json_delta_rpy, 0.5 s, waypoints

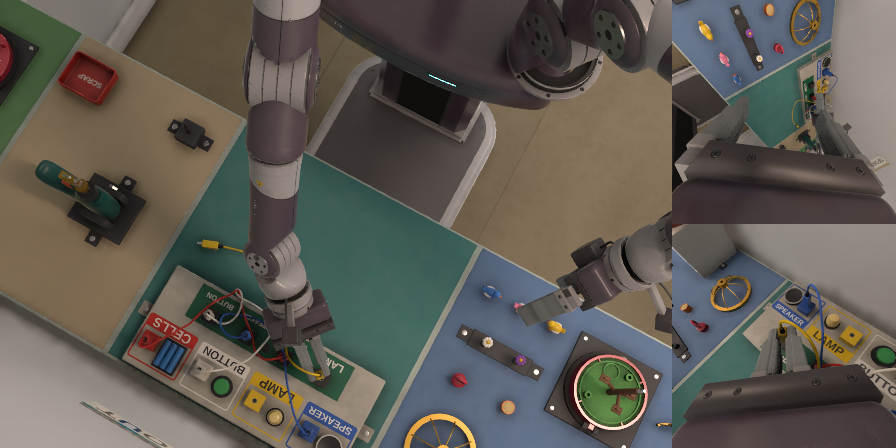R 575 105 100, 49 59 -64, 77 -64 0, 12. L 340 347 258, 45 -36 -82, 73 -38 57, 94. Base. Camera 606 147 1385, -19 -10 -98, -48 87 1

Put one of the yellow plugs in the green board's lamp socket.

{"right": {"position": {"x": 2.6, "y": 5.4, "z": -17.1}, "rotation": {"roll": 0.1, "pitch": -0.2, "yaw": -0.1}, "grip": 0.00}, "left": {"position": {"x": 0.1, "y": -0.4, "z": 0.0}}, "base": {"forward": -0.1, "left": -0.1, "turn_left": 0.0}}
